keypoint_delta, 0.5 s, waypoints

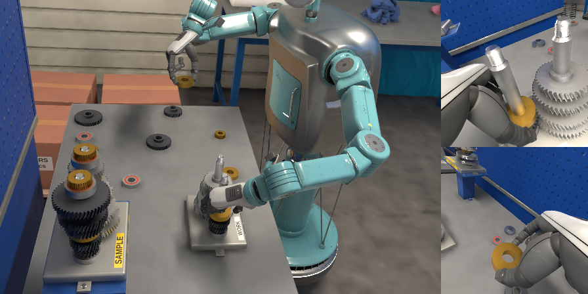R -48 618 1239, 22 91 -36, -85 0 -53, 29, tips 16 17 124, 16 76 125, 6 45 63. L 75 783 864, -5 91 42, 99 0 13, 42, tips 15 -7 124, 15 -86 125, 6 -43 72. Base. Camera 879, 5 57 82, 100 -10 0

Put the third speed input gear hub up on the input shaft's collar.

R500499500487501493513501508t503526494i503474493m500499501 L501380503496500499505500500t500499500i500500500m500500502 B500500500
